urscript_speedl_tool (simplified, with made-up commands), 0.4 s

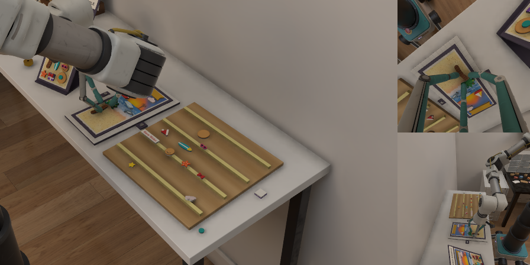R -250 898 1174, 13 99 9, 42 -14 90, 26, tips 0 -20 200, 17 10 200, -17 10 200. Base. Camera 925, 0 65 76, 100 0 0

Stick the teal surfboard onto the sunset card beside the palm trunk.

speedl(in_tool([0.003, -0.022, -0.024, 0.24, 0.12, 0.00]), a=5)
rq_move(217)
set_thumb([0.000, 0.000, 0.000])
set_index([0.000, 0.000, 0.000])
set_middle([0.000, 0.000, 0.000])
set_base([0.000, 0.000, 0.000])
